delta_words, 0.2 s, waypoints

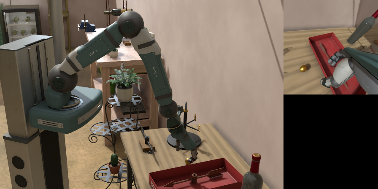R 184 782 1254, -7 91 41, 73 33 -60, 53, tips 15 13 124, 24 80 126, 6 81 125. Base. Camera 897, 0 38 93, 100 0 0

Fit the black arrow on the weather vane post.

R left 29 up 2 away 50 tipnear 3 ccw 12 tipright 3 close 1t500500500i500500500m500500500 B500500500
